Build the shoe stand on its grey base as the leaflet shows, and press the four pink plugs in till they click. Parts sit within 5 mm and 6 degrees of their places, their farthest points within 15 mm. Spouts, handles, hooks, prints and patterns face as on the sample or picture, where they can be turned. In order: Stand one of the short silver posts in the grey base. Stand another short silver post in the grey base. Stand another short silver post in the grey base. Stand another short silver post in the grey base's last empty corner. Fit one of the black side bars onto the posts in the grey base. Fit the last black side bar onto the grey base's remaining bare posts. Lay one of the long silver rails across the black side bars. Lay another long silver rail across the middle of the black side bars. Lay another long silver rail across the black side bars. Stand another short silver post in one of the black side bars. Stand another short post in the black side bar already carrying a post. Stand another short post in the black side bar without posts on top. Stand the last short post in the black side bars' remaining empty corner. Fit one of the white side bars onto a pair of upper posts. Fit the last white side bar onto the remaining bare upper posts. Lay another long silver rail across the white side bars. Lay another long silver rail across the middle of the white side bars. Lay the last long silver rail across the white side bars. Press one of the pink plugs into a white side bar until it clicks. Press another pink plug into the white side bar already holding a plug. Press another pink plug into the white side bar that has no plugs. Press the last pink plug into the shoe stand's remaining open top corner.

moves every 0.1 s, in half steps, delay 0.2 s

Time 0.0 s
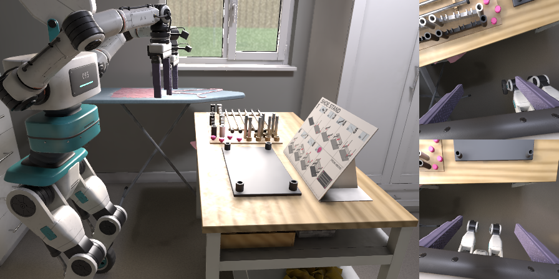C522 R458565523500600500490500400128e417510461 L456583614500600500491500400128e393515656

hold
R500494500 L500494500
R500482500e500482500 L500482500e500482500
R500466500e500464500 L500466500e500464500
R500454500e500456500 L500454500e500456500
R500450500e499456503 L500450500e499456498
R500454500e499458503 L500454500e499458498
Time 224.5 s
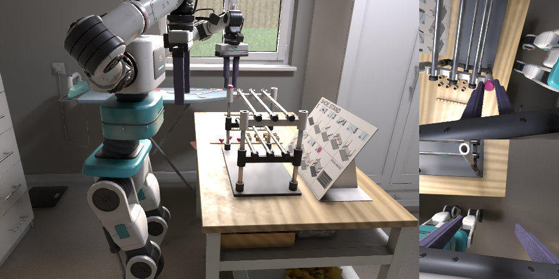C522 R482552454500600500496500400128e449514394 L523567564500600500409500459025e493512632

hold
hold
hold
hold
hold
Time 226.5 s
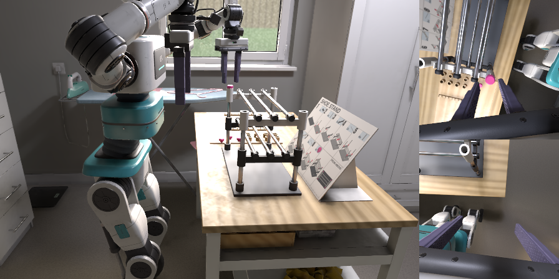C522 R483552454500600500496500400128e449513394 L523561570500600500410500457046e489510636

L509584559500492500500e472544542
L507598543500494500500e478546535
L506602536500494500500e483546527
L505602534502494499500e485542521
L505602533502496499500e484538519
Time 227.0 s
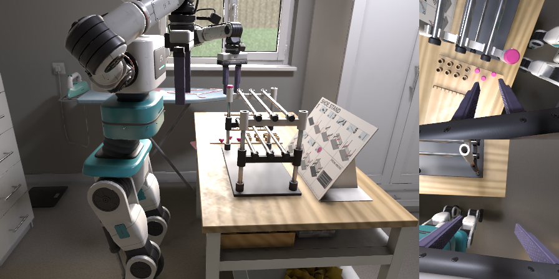C522 R483552454500600500496500400128e448513394 L526583586500600499414500450046e481522647

L505602533500496500500e483534518
L505602533500496500500
L507600532499494498500
L506594530
L504576524500496500500
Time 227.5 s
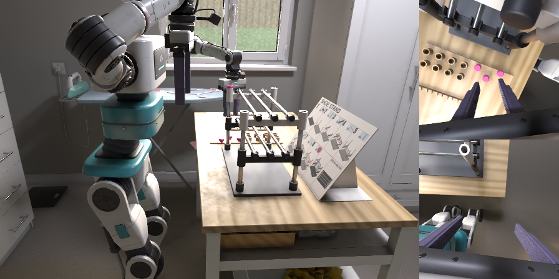C522 R483552454500600500496500400128e449514394 L527612596500600500416500446046e478533651

L502554516
L501528508
hold
hold
hold
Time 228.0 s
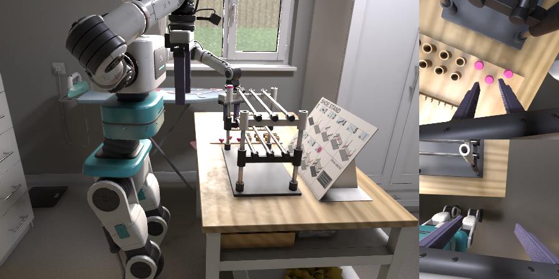C522 R483552454500600500496500400128e449513394 L527625600500600500417500444046e477537652

L500524500
L500548500501500497500
L500550500
L500540500500500500460
L500524500500500500460e508500494
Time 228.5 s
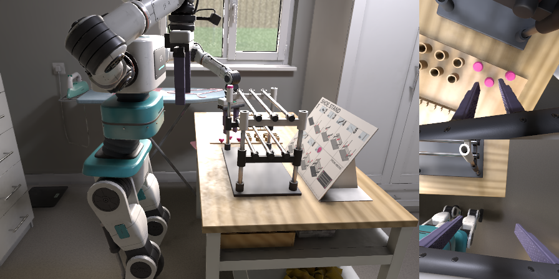C522 R483552454500600500496500400128e449513394 L527633600501600500417501444046e478540651

L502508499500500500460e502498499
hold
L500502500500500500460
L498502501500500500475
hold
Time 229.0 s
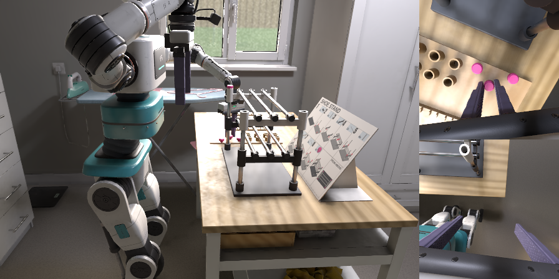C522 R483552454500600500496500400128e449513394 L528636600501600500417501444025e479541650

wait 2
L500476500
L502448499
L510422492
L516408487e505466496
L525404481e513460490
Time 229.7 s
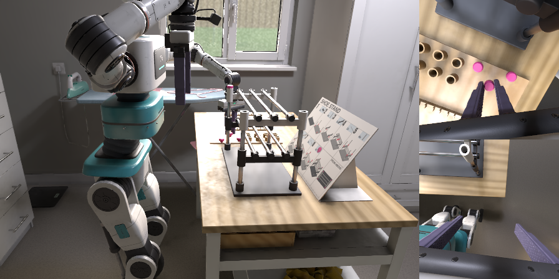C522 R483552454500600500496500400128e449513394 L528628599501600500417501444025e478538651

L531406476
L534406473
L535406470
L535408470
L536408472e529460466
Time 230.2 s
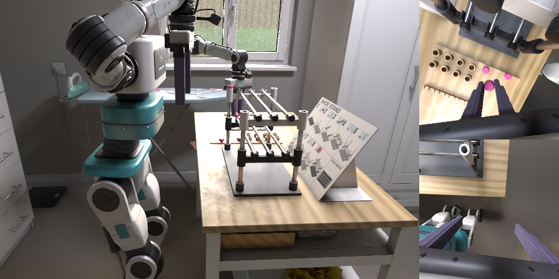C522 R483552454500600500496500400128e449514394 L536601593501600500417501444025e484528646

L536408472e528456463
L536408472e530458457
L537410470e530460453
L543412467e530460447
L551422460
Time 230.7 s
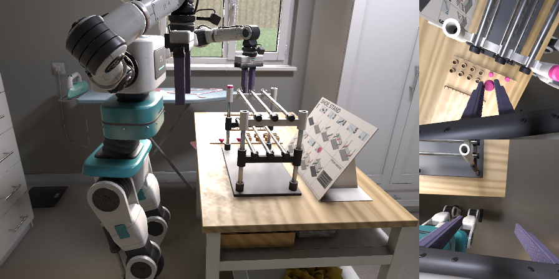C522 R483552454500600500496500400128e449513394 L546575585500600500417500444025e492517635

L559434454
L568458449
L570478445
L561494453
L545502468
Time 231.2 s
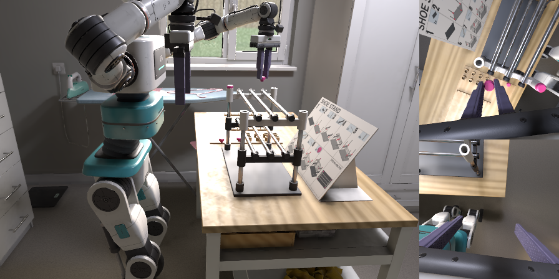C522 R483552454500600500496500400128e449513394 L561557572499600500417500444025e503510611

L524506486
hold
hold
hold
L501520502
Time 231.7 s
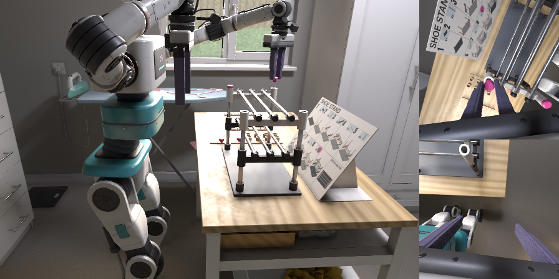C522 R483552454500600500496500400128e449513394 L569558566500600500417501444025e506510602

L502540504
L502542504498500501500e501514517
L501534502
L501526502501500502500
L503522501
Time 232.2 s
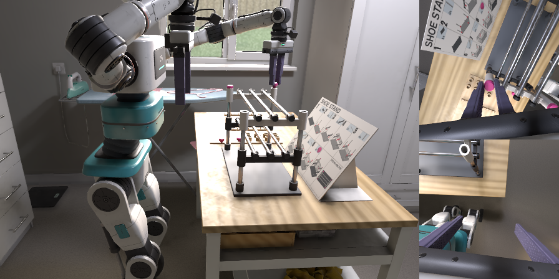C522 R483552454500600500496500400128e449513394 L570565567500600500417500444025e506514606

L505528502502500504500
L505536502
hold
L504536505
hold
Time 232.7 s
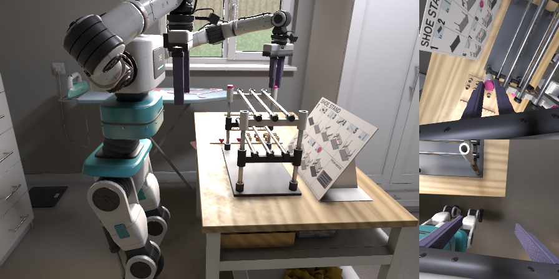C522 R482552454500600500496500400128e448513394 L570566567500600500417500444025e507514604

hold
hold
hold
hold
hold
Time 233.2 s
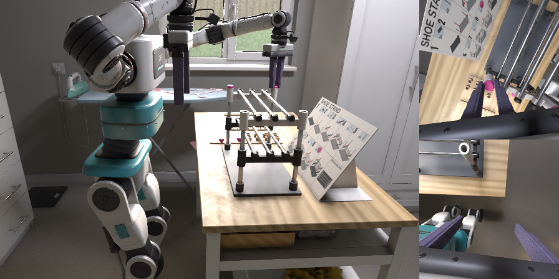C522 R482552454500600500496500400128e449514394 L570567567500600500417500444025e507515604

hold
L503532503
L502518504501500502500
L499502503500500500521
L499500503
